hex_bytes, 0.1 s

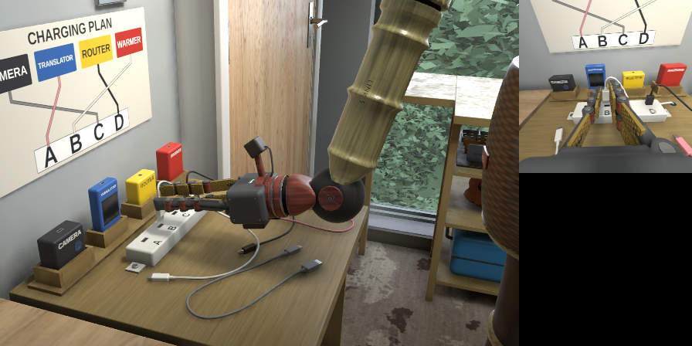R -144 377 771, -93 19 31, 32 2 95, 15. Base. Camera 457, 0 39 92, 100 -1 0

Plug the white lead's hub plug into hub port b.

7EC8058038018247DDFFF800800800
